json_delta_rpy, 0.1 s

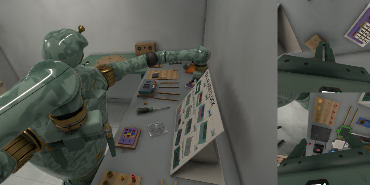R 347 -182 1081, -1 0 -100, 82 57 -1, 110. L 554 543 890, 0 1 -100, 23 97 1, 8. Base. Camera 598 -350 1404, -39 76 -51, 91 39 -12

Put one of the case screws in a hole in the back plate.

{"left": {"position": {"x": -18.6, "y": 7.6, "z": 1.3}, "rotation": {"roll": 0.0, "pitch": 0.0, "yaw": 8.0}, "grip": 0.00}}
